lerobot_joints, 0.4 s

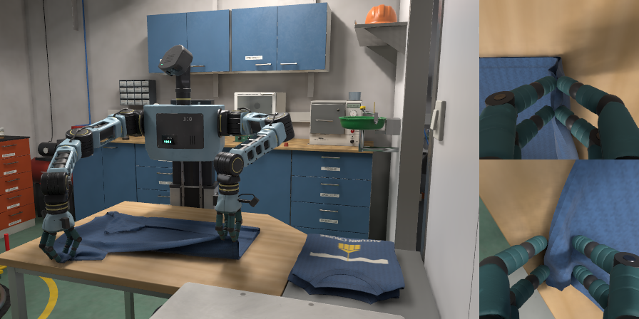R joints 78 22 -98 42 -88 73 51, 612 -237 17, 0 1 -100, -86 51 1, 25, tips 19 -20 131, 19 21 131, -19 23 131, -19 -19 131. L joints 93 44 -110 79 -84 73 23, 546 269 75, 0 0 -100, 98 -19 0, 0, tips 19 5 130, 19 -10 130, -19 -13 130, -19 3 130. Torso joints 714. Base. Camera 1683 451 493, -98 -13 -16, -13 99 0
{"right_j1.pos": 78.0, "right_j2.pos": 22.3, "right_j3.pos": -97.8, "right_j4.pos": 42.0, "right_j5.pos": -87.8, "right_j6.pos": 73.4, "right_j7.pos": 50.8, "right_grip.pos": 22, "right_thumb_x.pos": 18.6, "right_thumb_y.pos": -19.9, "right_thumb_z.pos": 131.3, "right_index_x.pos": 18.6, "right_index_y.pos": 21.0, "right_index_z.pos": 131.1, "right_middle_x.pos": -18.6, "right_middle_y.pos": 23.3, "right_middle_z.pos": 130.8, "right_ring_x.pos": -18.6, "right_ring_y.pos": -18.8, "right_ring_z.pos": 131.4, "left_j1.pos": 92.6, "left_j2.pos": 43.9, "left_j3.pos": -109.5, "left_j4.pos": 78.8, "left_j5.pos": -84.5, "left_j6.pos": 72.9, "left_j7.pos": 23.0, "left_grip.pos": 0, "left_thumb_x.pos": 18.5, "left_thumb_y.pos": 5.1, "left_thumb_z.pos": 130.3, "left_index_x.pos": 18.6, "left_index_y.pos": -10.1, "left_index_z.pos": 130.2, "left_middle_x.pos": -18.6, "left_middle_y.pos": -12.7, "left_middle_z.pos": 130.0, "left_ring_x.pos": -18.6, "left_ring_y.pos": 2.8, "left_ring_z.pos": 130.2, "t1.pos": 713.7, "forward.pos": 0.0, "left.pos": 0.0, "turn_left.pos": 0.0}

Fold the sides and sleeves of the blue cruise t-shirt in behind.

{"right_j1.pos": 77.9, "right_j2.pos": 22.9, "right_j3.pos": -98.3, "right_j4.pos": 43.8, "right_j5.pos": -88.5, "right_j6.pos": 72.9, "right_j7.pos": 52.3, "right_grip.pos": 9, "right_thumb_x.pos": 18.6, "right_thumb_y.pos": -11.8, "right_thumb_z.pos": 131.3, "right_index_x.pos": 18.6, "right_index_y.pos": 13.5, "right_index_z.pos": 131.2, "right_middle_x.pos": -18.6, "right_middle_y.pos": 18.3, "right_middle_z.pos": 131.7, "right_ring_x.pos": -18.6, "right_ring_y.pos": -9.3, "right_ring_z.pos": 131.4, "left_j1.pos": 92.6, "left_j2.pos": 43.7, "left_j3.pos": -109.5, "left_j4.pos": 78.5, "left_j5.pos": -84.4, "left_j6.pos": 73.0, "left_j7.pos": 22.9, "left_grip.pos": 0, "left_thumb_x.pos": 18.5, "left_thumb_y.pos": -6.4, "left_thumb_z.pos": 124.6, "left_index_x.pos": 18.6, "left_index_y.pos": 7.4, "left_index_z.pos": 121.7, "left_middle_x.pos": -18.6, "left_middle_y.pos": 4.1, "left_middle_z.pos": 122.2, "left_ring_x.pos": -18.6, "left_ring_y.pos": -14.2, "left_ring_z.pos": 120.0, "t1.pos": 713.3, "forward.pos": 0.1, "left.pos": 0.1, "turn_left.pos": 0.0}
